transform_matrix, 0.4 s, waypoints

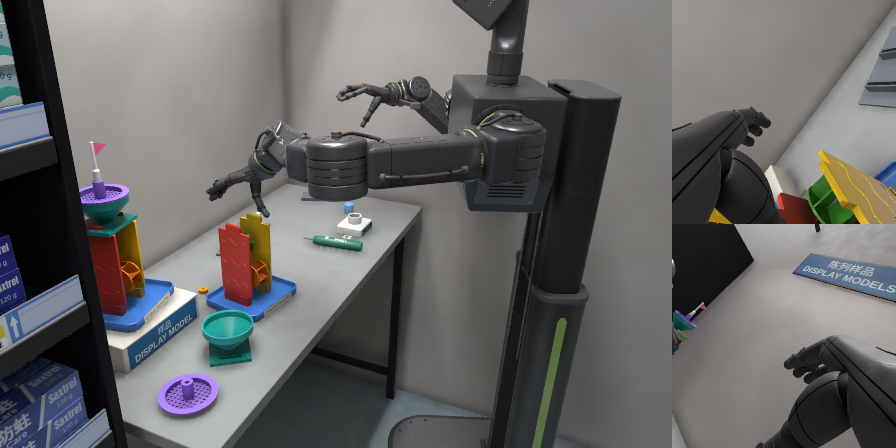R 352 -373 357, 69 32 -65, 59 27 76, 81, tips 13 -10 103, 18 89 104, 3 90 105, -11 90 102, -24 88 86. L 587 8 216, 16 9 -98, -86 49 -9, 81, tips 12 31 90, 18 -109 90, 3 -110 91, -11 -106 91, -26 -104 72. Base. Camera 325 1114 675, 4 -91 -40, -100 -5 1
right matrix: -0.422 0.587 0.691 0.352 0.906 0.270 0.325 -0.373 0.004 0.763 -0.646 0.357; gripper: 0.081; thumb: 0.013 -0.010 0.103; index: 0.018 0.089 0.104; middle: 0.003 0.090 0.105; ring: -0.011 0.090 0.102; little: -0.024 0.088 0.086
left matrix: -0.478 -0.865 0.156 0.587 -0.865 0.494 0.087 0.008 -0.152 -0.093 -0.984 0.216; gripper: 0.081; thumb: 0.012 0.031 0.090; index: 0.018 -0.109 0.090; middle: 0.003 -0.110 0.091; ring: -0.011 -0.106 0.091; little: -0.026 -0.104 0.072
base: 0.000 0.000 0.000

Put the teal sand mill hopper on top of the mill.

left matrix: -0.449 -0.884 0.132 0.578 -0.884 0.461 0.076 0.029 -0.128 -0.083 -0.988 0.255; thumb: 0.012 0.026 0.094; index: 0.018 -0.103 0.095; middle: 0.003 -0.104 0.096; ring: -0.011 -0.104 0.094; little: -0.024 -0.101 0.076
base: 0.000 0.000 0.001
